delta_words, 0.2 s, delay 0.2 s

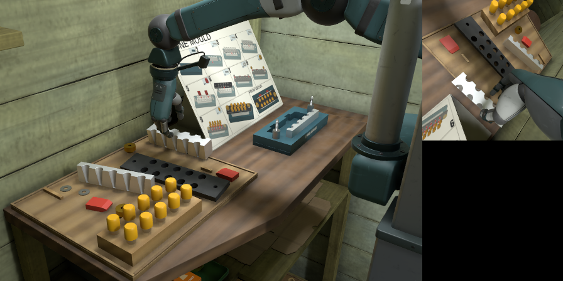R -86 427 959, 23 80 56, -43 60 -67, 23, tips 15 20 124, 15 74 125, 7 44 74. Base. Camera 515, 0 44 90, 100 -1 0

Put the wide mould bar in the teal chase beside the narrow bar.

R right 1 down 13 away 2 tipaway 0 open 1t500500500i500499501m500500500 B500500500
